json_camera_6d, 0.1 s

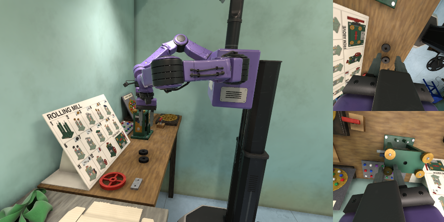R -165 -29 1187, -4 97 26, 13 26 -96, 27. L -99 59 940, -4 97 26, 100 4 0, 40. Base. Camera 452, 4 -97 -25
{"right": {"position": [-0.165, -0.029, 1.187], "rotation": [0.991, 0.008, 0.134, 0.128, 0.260, -0.957], "gripper": 0.027}, "left": {"position": [-0.099, 0.059, 0.940], "rotation": [0.010, -0.258, 0.966, 0.999, 0.042, 0.000], "gripper": 0.040}, "base": [0.000, 0.000, 0.000]}

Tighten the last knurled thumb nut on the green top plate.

{"right": {"position": [-0.145, -0.029, 1.190], "rotation": [0.991, 0.006, 0.136, 0.130, 0.258, -0.957], "gripper": 0.027}, "left": {"position": [-0.099, 0.060, 0.940], "rotation": [0.010, -0.258, 0.966, 0.999, 0.042, 0.001], "gripper": 0.040}, "base": [0.000, 0.000, 0.000]}
